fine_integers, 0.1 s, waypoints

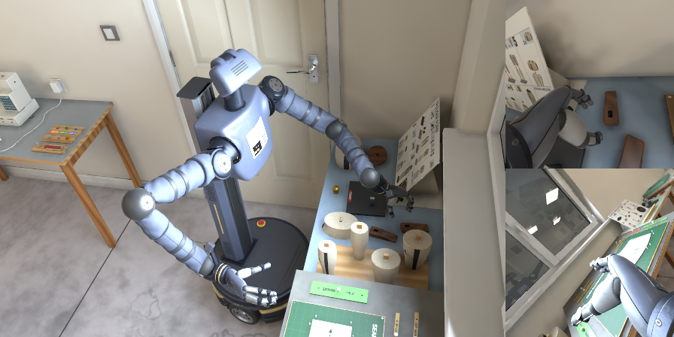R 380 -482 309, 83 55 -9, 56 -82 12, 96, tips 15 -12 123, 21 106 124, 4 106 125, -13 107 122, -28 104 102. L 641 118 67, 18 -16 -97, -68 -73 0, 56, tips 15 -11 124, 24 -82 125, 6 -83 125, -10 -40 66, -22 -39 60. Base. Camera 831 -1106 1477, -42 61 -68, 88 44 -15
38007,-48152,30936,-19891,-7364,-18777,9600,1495,-1210,12304,2110,10569,12422,396,10634,12531,-1253,10672,12161,-2814,10438,10221,64133,11832,6734,28285,-11091,3425,5608,1504,-1143,12444,2364,-8219,12540,582,-8283,12536,-990,-4029,6566,-2158,-3932,5957,0,0,0

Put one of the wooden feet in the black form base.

38022,-48156,30936,-19894,-7363,-18778,9600,1492,-1200,12307,2112,10562,12425,393,10631,12533,-1256,10666,12164,-2815,10434,10224,64360,11521,6909,27253,-13396,2957,5686,1509,-1143,12444,2364,-8272,12537,585,-8292,12529,-992,-4033,6546,-2138,-3934,5955,1,0,7
